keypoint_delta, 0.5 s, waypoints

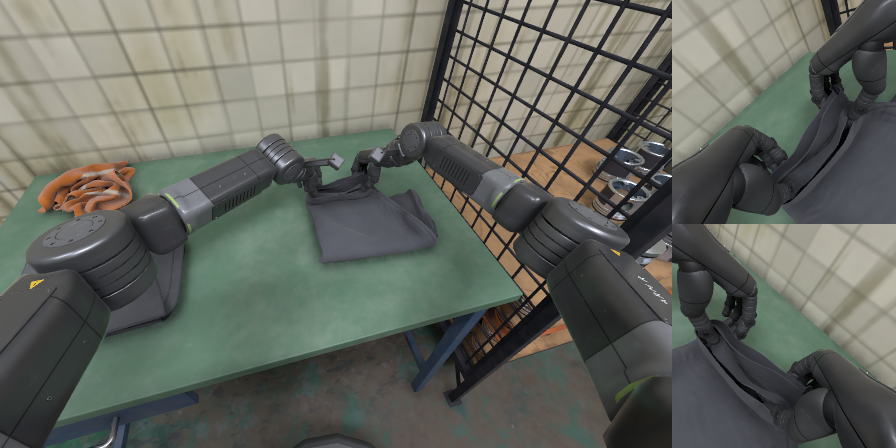R 75 492 601, -16 99 -1, -56 -8 82, 12, tips 16 39 123, 21 65 125, 4 67 124, -13 67 121, -28 69 109. L -48 490 568, 15 99 7, -10 9 -99, 10, tips 16 -41 123, 21 -66 125, 4 -66 124, -12 -66 122, -28 -69 110. Base. Head -9 43. Camera 1354, 1 73 69, 100 -1 0

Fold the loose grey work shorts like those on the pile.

R500499500512502483490498516t499483502i500504501m500502501r500503500l500503500 L500500500497502473502497526t498522501i500497501m500496501r500497500l500497500 B500500501 E501500
